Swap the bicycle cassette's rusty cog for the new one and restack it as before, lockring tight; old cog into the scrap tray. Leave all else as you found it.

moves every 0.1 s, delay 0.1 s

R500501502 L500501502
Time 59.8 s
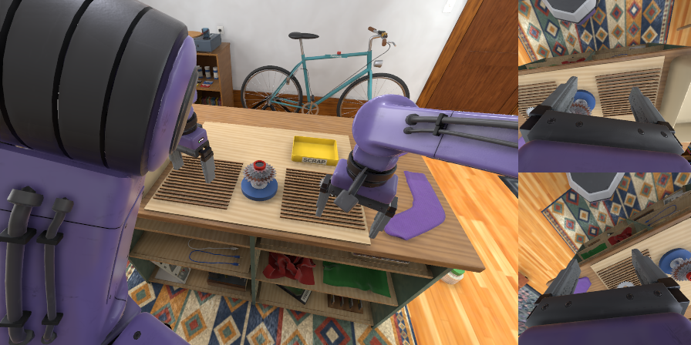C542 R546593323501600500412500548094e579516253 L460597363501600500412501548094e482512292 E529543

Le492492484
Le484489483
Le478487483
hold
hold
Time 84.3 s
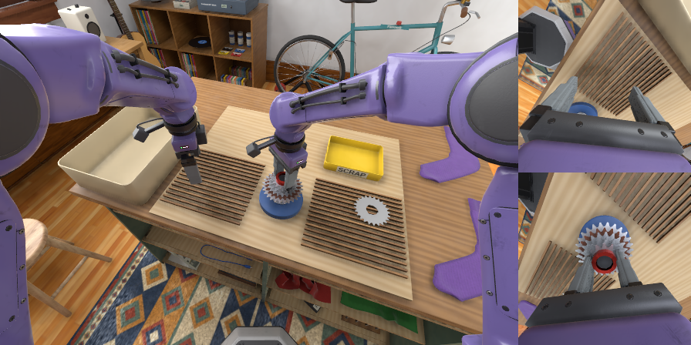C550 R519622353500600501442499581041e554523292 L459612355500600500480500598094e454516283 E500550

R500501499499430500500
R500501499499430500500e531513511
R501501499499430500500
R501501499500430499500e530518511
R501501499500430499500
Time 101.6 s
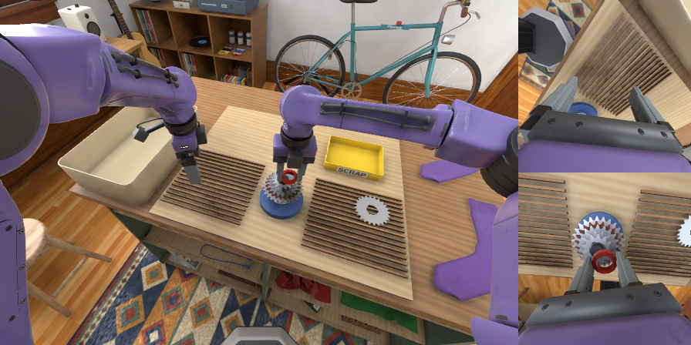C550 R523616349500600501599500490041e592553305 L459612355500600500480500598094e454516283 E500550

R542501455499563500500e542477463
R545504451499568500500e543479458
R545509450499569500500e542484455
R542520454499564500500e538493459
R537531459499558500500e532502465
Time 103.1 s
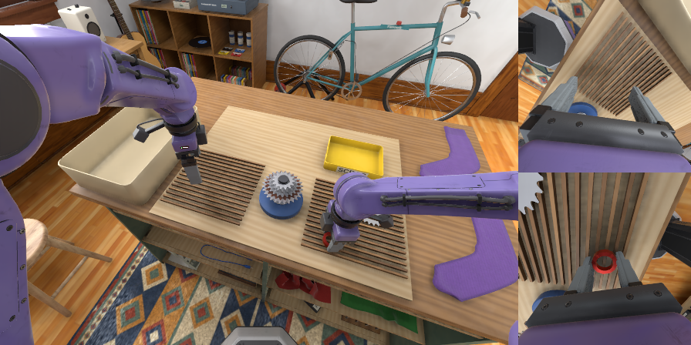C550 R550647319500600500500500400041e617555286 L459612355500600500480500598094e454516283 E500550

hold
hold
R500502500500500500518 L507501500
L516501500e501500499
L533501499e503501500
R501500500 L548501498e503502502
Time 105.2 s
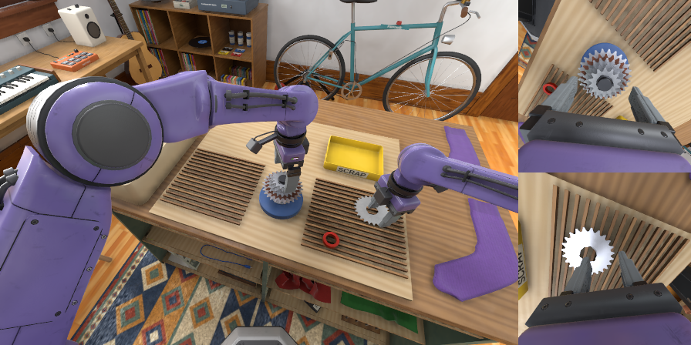C550 R587641335500600500519500402049e630563268 L519618353500600500480500598094e463535297 E500550

hold
hold
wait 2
R500504500 L500505500
R500508499 L499509500e496504505
R500514499 L499517500e494508508
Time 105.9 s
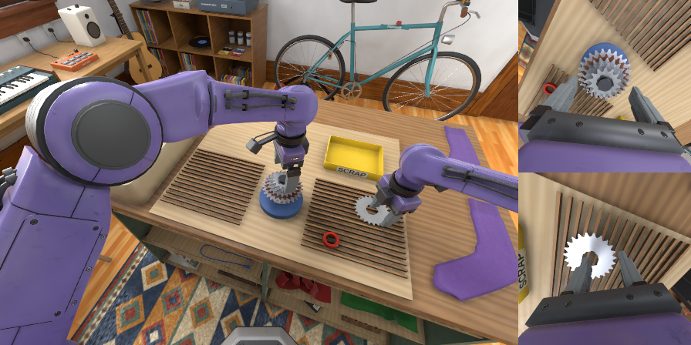C550 R588642336500600500519500402049e630563268 L519618353500600500480500598094e463534297 E500550

R500517500 L499522500e495510509
R500515501 L500524500
R499511500 L500521500
L501515500
L500508500
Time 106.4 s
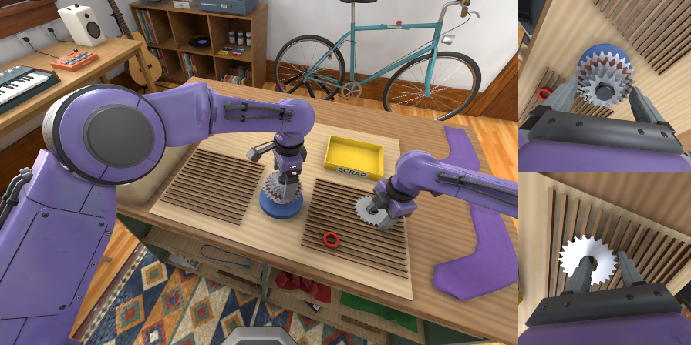C550 R588647336500600500519500402049e629563269 L518626353500600500480500598094e462539300 E500550

R500504499500500501500
hold
hold
hold
R500504500500500500460 L500501500499500500460
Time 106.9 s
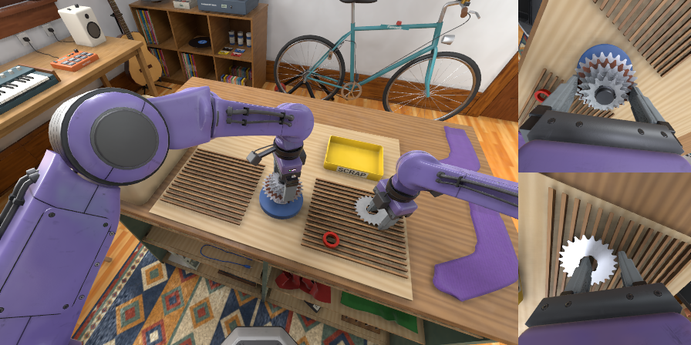C550 R588647336500600500520500402049e630564269 L519628353500600500480500598094e463539301 E500550

R500504500500500500460 L500501501499500500460
R500504500500500500461 L500502501500500500490
L501502501500500500490
R500504500 L500501500500500500490
hold
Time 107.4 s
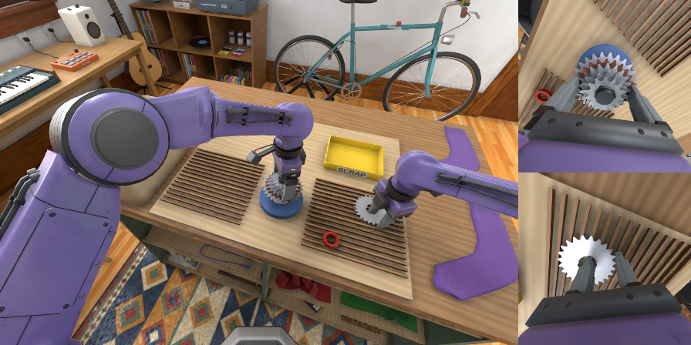C550 R588647336500600500520500402039e629564269 L518628353500600500480500598089e463540301 E500550

L500501500
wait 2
R500500500 L500498500
R500496500 L500494500
R499488500 L500485500
R498481499 L500477500
R493481495 L499473500
R487486491 L496473500
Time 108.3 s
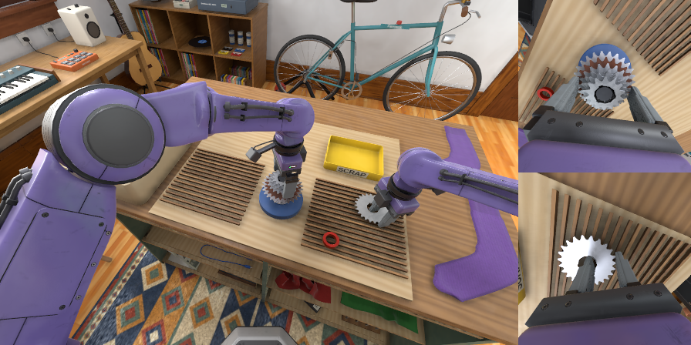C550 R587644335500600500520500402039e630563268 L518624353500600500480500598089e462538300 E500550

R477493485 L490481500
R469498480 L482488501
R461500474 L471496501
R455501470e497495506 L461498502
R451500468 L451500502
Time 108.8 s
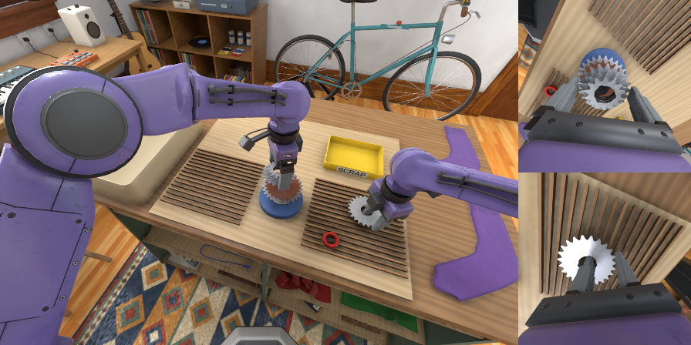C550 R578640329500600500519500402039e629561268 L513616353500600500480500598089e457533298 E500550

R450501467 L445500503
R453501469 L442501503
R458502471 L441501503
R466503477 L444505502
R474506482 L449510502e465496496
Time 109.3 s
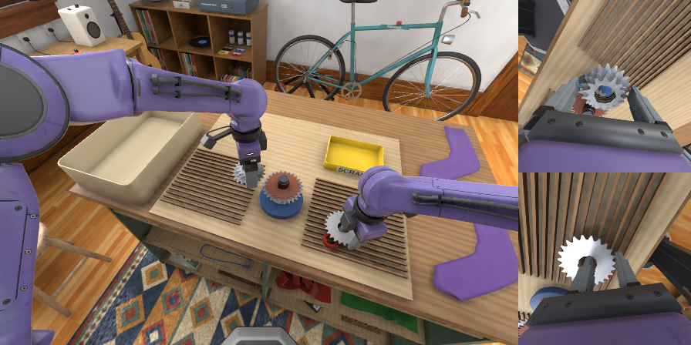C550 R559640317500600500520500402039e625557275 L492616354501600500480500598089e443527296 E500550

R484510489 L457520502e472502500
R491513494 L467528502e479507504
R496512497 L478536501
L487540500
L494542500
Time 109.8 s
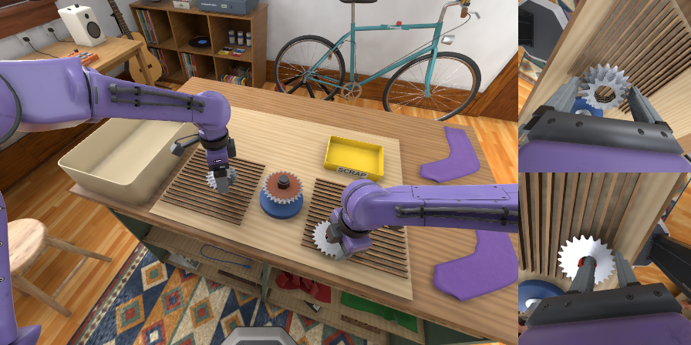C550 R552643312500600500520500402039e622555280 L475624355500600500480501598089e432529297 E500550

R501502500 L498541500
L499540499
L500537500
L500530500
L500523500
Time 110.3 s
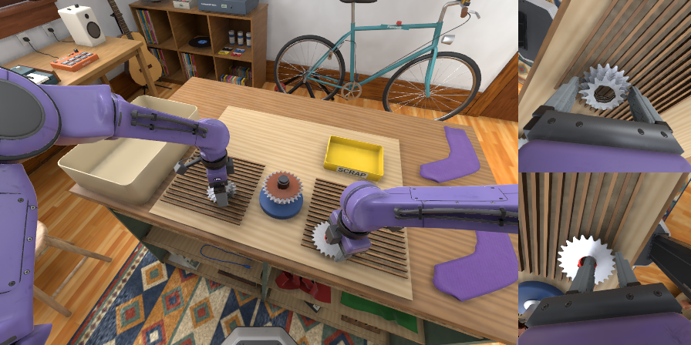C550 R552644311500600500520500402039e621555281 L473641355500600499480501598089e434536302 E500550

hold
L500507499
hold
hold
L500501500
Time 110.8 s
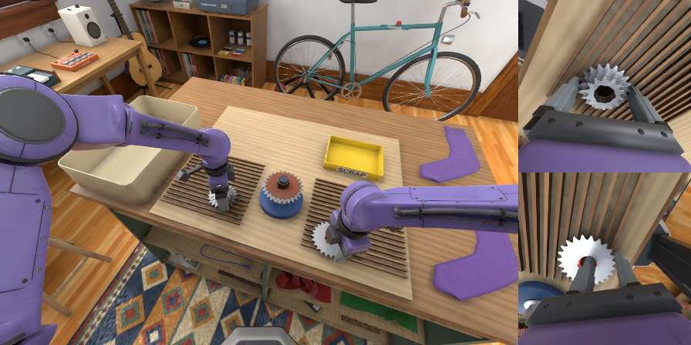C550 R552644312500600500520500402039e621555281 L473647355500600500480500598089e435539304 E500550

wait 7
R500501500501500500511 L500501500500500500510
L500502500
R500501500500500500500 L500503500
hold
hold
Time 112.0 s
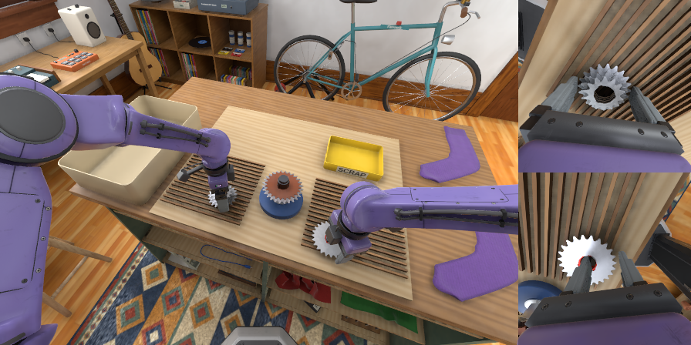C550 R552644312500600501520501402050e621555280 L473647355500600500480500598094e435539304 E500550

R500498500 L501502500
R500491500
R500478500 L501496500
R500465500 L501486500
R500455501 L500472500
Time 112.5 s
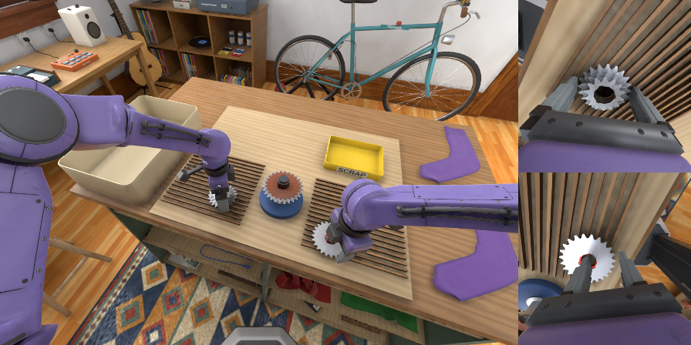C550 R552641311500600500520500402050e622554279 L473647355500600500480500598094e435539304 E500550

R499450501e504483482 L500460499
R496450508500501500500e499481489 L500451500
R492453517500503500500e491478498 L501448500
R486463534500506500500e478474514 L507449500500502500500
R479477549500509500500e468475528 L517452500499505501500
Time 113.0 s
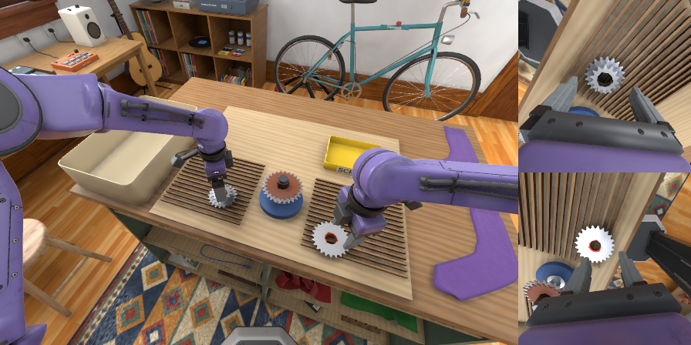C550 R551621314500600501518501402050e622547274 L473630356500600500480500598094e432531299 E500550

R474489560500511500500e459480538 L532461499499508501500
R472497566500512500500e454486542 L549474499500512500460
R472500566500512500500e454493540 L560487498500515500460
R474502563500512501500 L564495497500516500470
R478506552501510501500 L555503497500514500500
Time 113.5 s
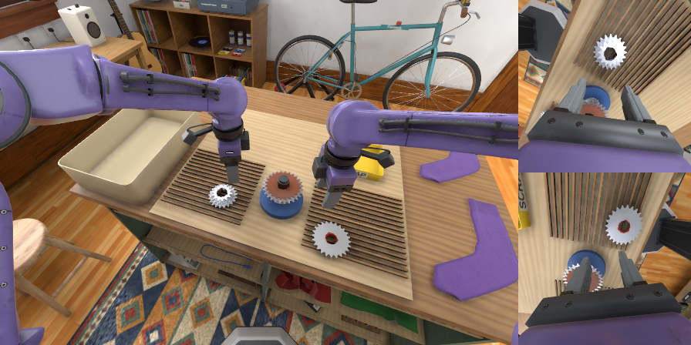C550 R541614337501600500504500400050e606539289 L487615355500600500492500600054e438527296 E500550

R484512538501507501500 L540511497500510500500
R491513523 L523513498500506499500
R496511511501502500500 L511511499
R499507504
hold
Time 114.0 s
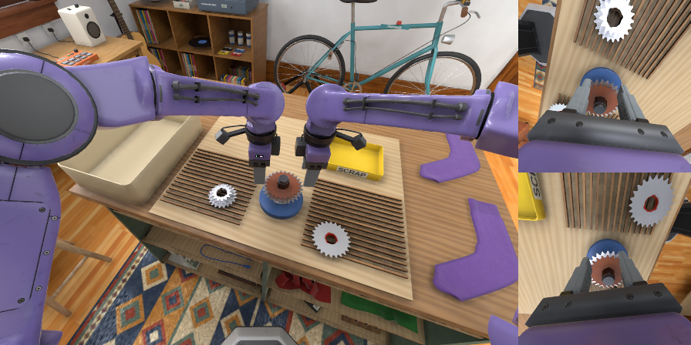C550 R534617352500600500494500400050e595541298 L502618354500600500506500600050e448531299 E500550

hold
hold
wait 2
R500504500 L500504500
R500506500 L500506500
R500508500 L501508500
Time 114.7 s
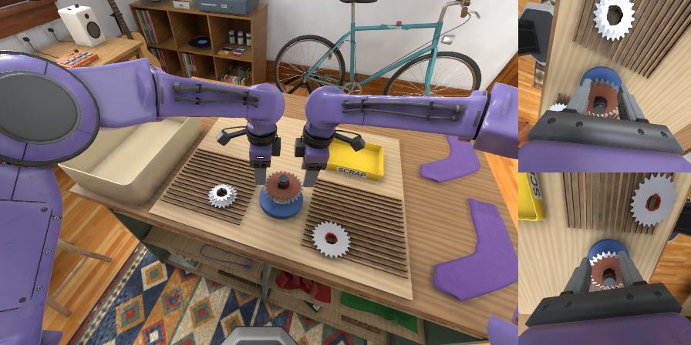C550 R534618352500600500494500400050e595541298 L503618354500600500506500600050e448531299 E500550

R500509500 L501509500
R501509500 L501509500
R501509500 L500509500
R501509500 L500508500
R500509500 L500508500
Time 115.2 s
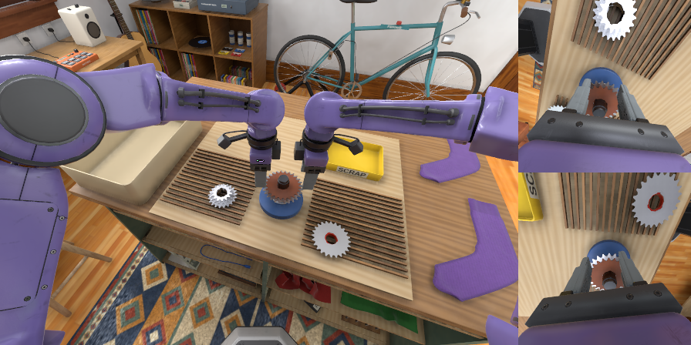C550 R534621352500600500494500400050e594542299 L503621354500600500506500600050e449533300 E500550

R500509500 L500508500
R500508500 L500509500
R500508500 L500509500
R500508500 L500509500
R500509500 L500509500
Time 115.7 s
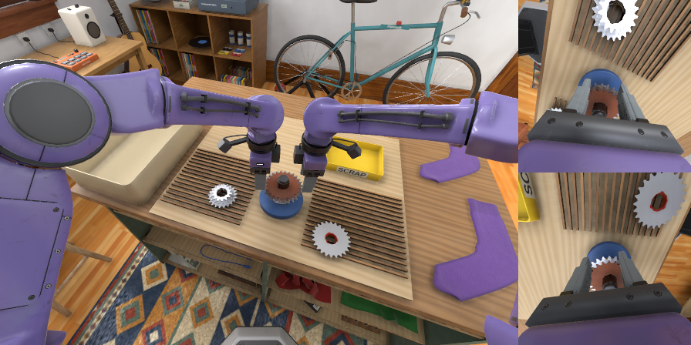C550 R534624352500600500494500400050e594544299 L503624354500600500506500600050e449534301 E500550

R500509500 L500508500
R500509500 L500508500
R500509500e502504501 L500508500
R500509500 L500508500
R500508500 L500508500
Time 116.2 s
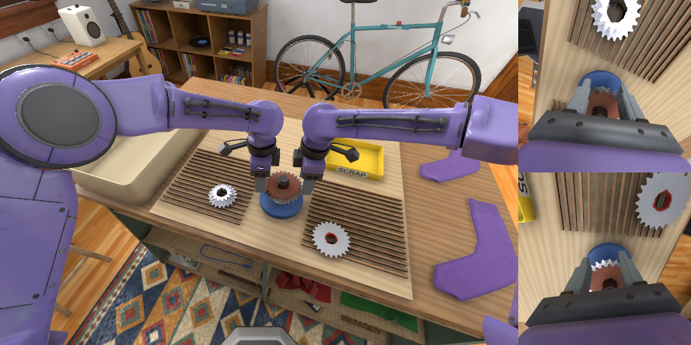C550 R534627352500600500494500400050e594545300 L503627354500600500506500600050e450535302 E500550

R500507500 L501507500
R498505500 L503506500
R495503500 L505503500
R494502500 L506502499
R494502501 L507502499
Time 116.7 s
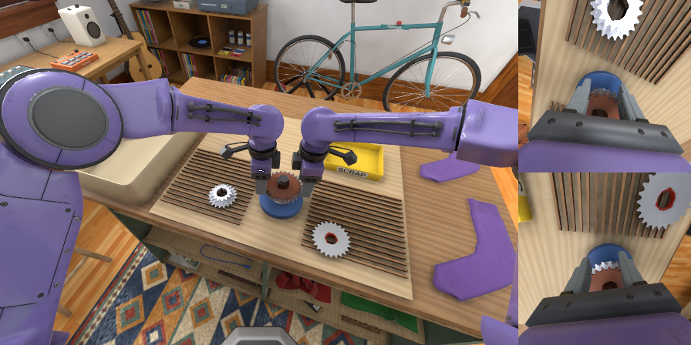C550 R534630352500600500494500400050e594546301 L503629354500600500506500600050e451536302 E500550

R495502501 L506502499
R494502501 L507502500
R493502501 L508502500
R492502501
hold
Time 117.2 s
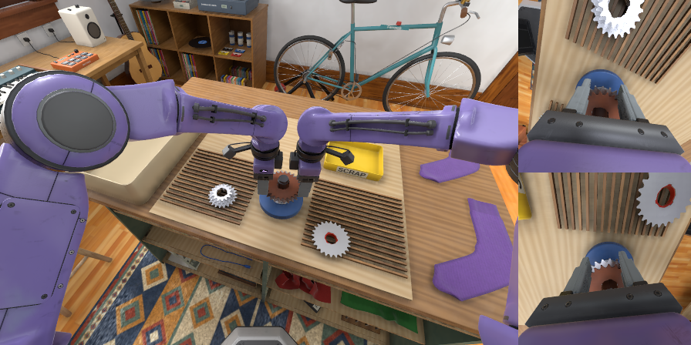C550 R533630352501600500493500400050e592546302 L504629354499600500506500600050e452537302 E500550

hold
L509502499
hold
hold
Le493504504
Le482512510
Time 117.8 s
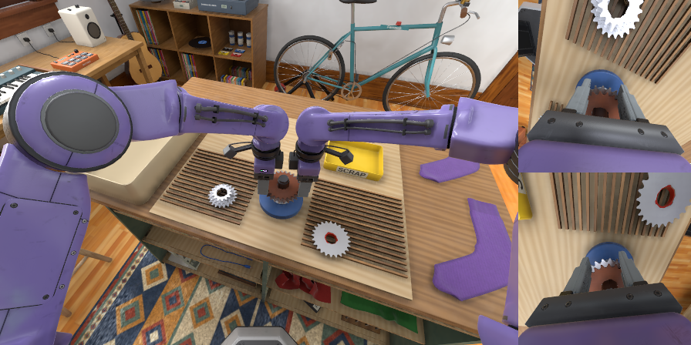C550 R533629352502600500494500400050e591546302 L504629354498600500506500600050e453537302 E500550

Le473520515
Le470527517
Le470532517
Le472536516
Le475539515
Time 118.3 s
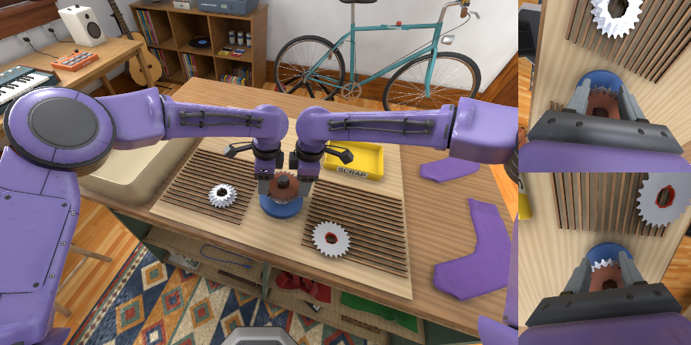C550 R533629352502600500494500400050e591546302 L505629354497600500506500600051e444545307 E500550

L509502499499500497500e478541512
L508502499e485534509
R493501500 Le490521504
R493499500 L508499499
R493495500 L509496498
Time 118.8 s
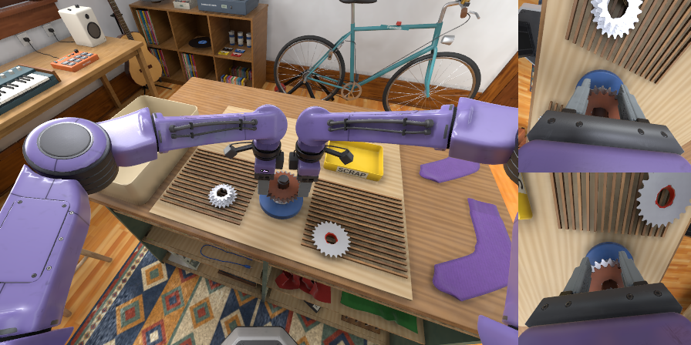C550 R533630352502600500494500400050e591546302 L505629354497600500506500600051e436559312 E500550

R493490500 L509490498
R493484499 L508485498
R492480499 L508480498
R492478499 L508477498
R493477499e504492494 L509476498
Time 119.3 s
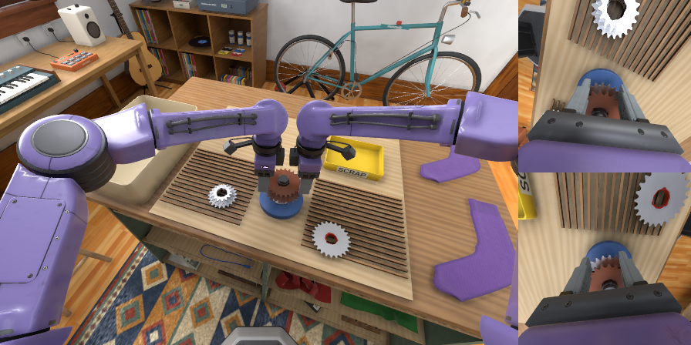C550 R533625352503600500494500400051e591544301 L504625354497600500507500600051e436557311 E500550

R495476499 L511475498
R500479498 L516479497
R508484497 L523484496e512495499
R517492495 L533492494e521500500
R527497495 L543497493e530503500
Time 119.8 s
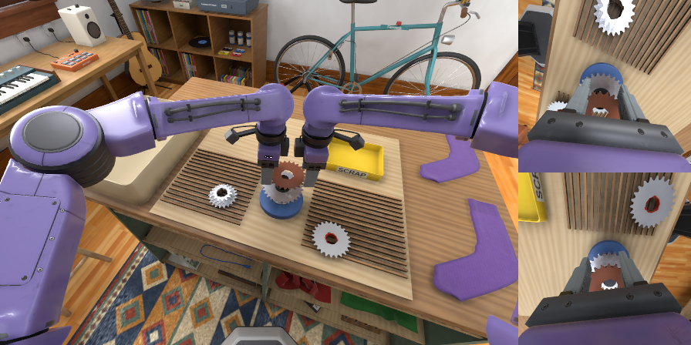C550 R536617352503600500494500400051e594541299 L507617354497600500507500600051e438553311 E500550

R537500493 L553499492e541503498
R545500492 L561500490e549505496
R550500490 L566500489e555509493
R552501490 L567501489e558515490
R548507491 L564506489
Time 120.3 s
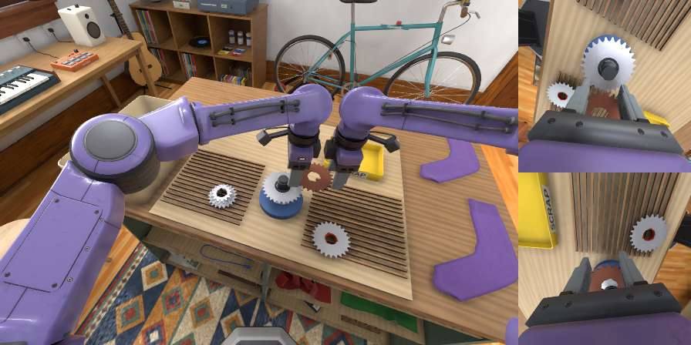C550 R555617349502600501494501400051e607543290 L527617351496600499507501600051e454556310 E500550

R542513492 L558512490
R531518493 L547518491
R520521495 L536521492501500496500e527533491
R511522496 L524518494e515537497
R504519497 L515512496
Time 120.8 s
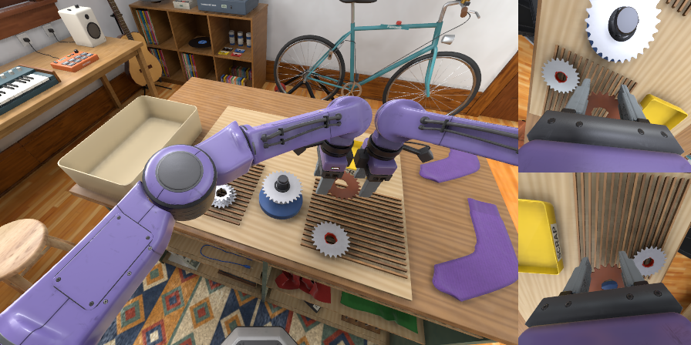C550 R572623347502600501494501400051e618548281 L544622349496600500507501600051e474564304 E500550

hold
hold
hold
R495500499
hold
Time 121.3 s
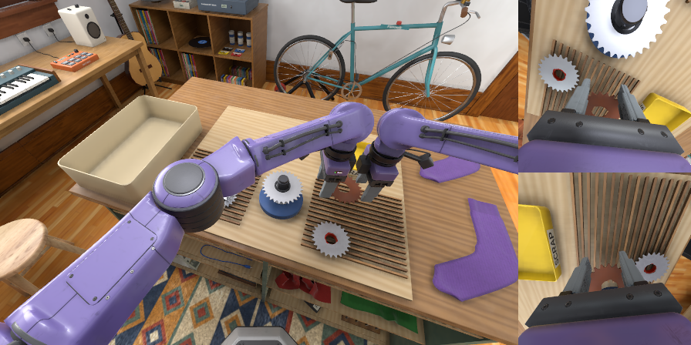C550 R574626346502600501493501400051e620551280 L546624348498600500507500600051e475572304 E500550

hold
R492501499 L503502498
R488502499 L500504498
R485507499 L497510498
R483513499 L495518498
R485520499e497506508 L497527498
